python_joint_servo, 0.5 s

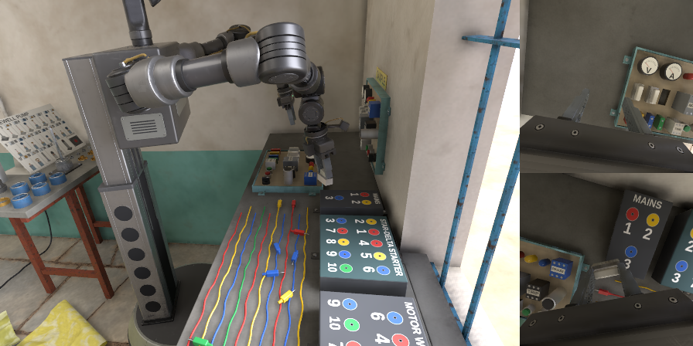R joints 102 27 -119 102 -60 -4 -29, 566 -203 120, 20 4 -98, 23 -97 0, 41. L joints 105 41 -117 104 -62 -2 -44, 563 298 147, 20 -5 -98, -27 -96 0, 60. Torso joints 750. Base. Camera 313 -1071 555, 5 90 -43, 99 -10 -8
right.servo_j([1.782, 0.470, -2.069, 1.777, -1.044, -0.077, -0.515])
right.gripper.move(0.041)
left.servo_j([1.831, 0.715, -2.045, 1.807, -1.090, -0.029, -0.769])
left.gripper.move(0.060)
torso.move(0.750)
base.move(0.000, 0.000, 0.000)

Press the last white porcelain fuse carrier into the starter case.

right.servo_j([1.757, 0.186, -2.036, 1.638, -0.970, 0.017, -0.854])
right.gripper.move(0.030)
left.servo_j([1.827, 0.715, -2.046, 1.806, -1.086, -0.032, -0.770])
torso.move(0.752)
